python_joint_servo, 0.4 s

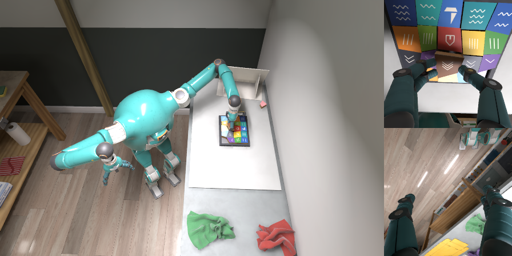R joints 155 106 -88 118 126 -115 -39, 333 -341 260, 0 0 -100, 0 100 0, 126, tips 0 -75 146, 12 74 147, -12 74 147. L joints 103 119 -75 123 -72 84 -13, 365 424 71, -1 -1 -100, 75 -66 0, 39, tips 0 28 145, 12 -29 146, -12 -27 146. Torso joints 390. Base. Camera 1027 -385 1412, -48 36 -80, 62 79 -2
right.servo_j([2.712, 1.849, -1.539, 2.056, 2.206, -2.005, -0.686])
right.gripper.move(0.126)
right.move_thumb(0.000, -0.075, 0.146)
right.move_index(0.012, 0.074, 0.147)
right.move_middle(-0.012, 0.074, 0.147)
left.servo_j([1.795, 2.070, -1.315, 2.147, -1.263, 1.463, -0.219])
left.gripper.move(0.039)
left.move_thumb(0.000, 0.028, 0.145)
left.move_index(0.012, -0.029, 0.146)
left.move_middle(-0.012, -0.027, 0.146)
torso.move(0.390)
base.move(0.000, 0.000, 0.000)

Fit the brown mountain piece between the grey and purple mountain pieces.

left.servo_j([1.785, 2.067, -1.322, 2.150, -1.272, 1.447, -0.217])
left.gripper.move(0.024)
left.move_thumb(0.000, 0.010, 0.140)
left.move_index(0.012, -0.012, 0.142)
left.move_middle(-0.012, -0.014, 0.143)
